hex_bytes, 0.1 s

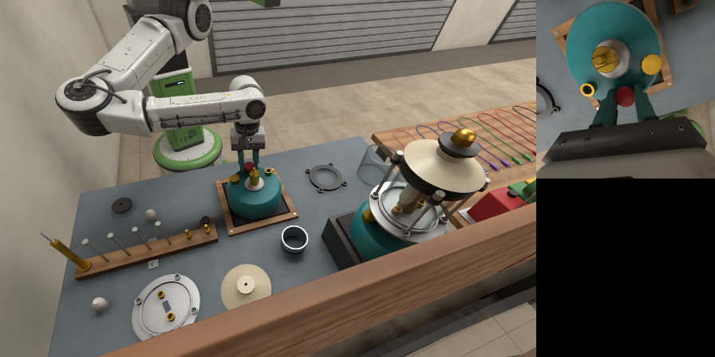R -39 543 534, 2 99 -16, -99 0 -14, 31. Base. Camera 637, 3 75 67, 100 -4 0

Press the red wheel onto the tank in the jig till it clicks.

800800800800800800FE4800800800
